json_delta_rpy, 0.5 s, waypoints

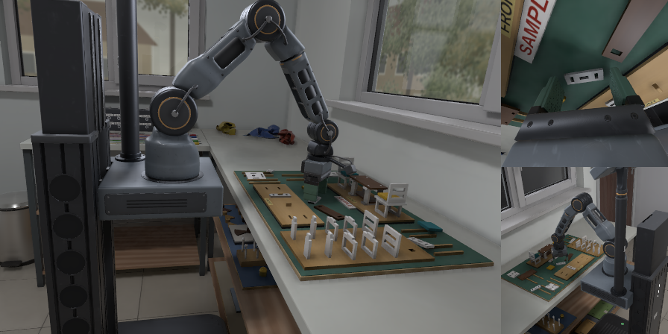R 479 23 38, 0 0 -100, -67 -75 0, 76. Base. Camera 49 -905 372, 23 94 -26, 97 -22 6

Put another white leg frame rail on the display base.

{"arm": {"position": {"x": -0.2, "y": 0.1, "z": -12.5}, "rotation": {"roll": 0.1, "pitch": -0.3, "yaw": 0.0}, "grip": 0.40}, "base": {"forward": 0.1, "left": 0.0, "turn_left": 0.0}}
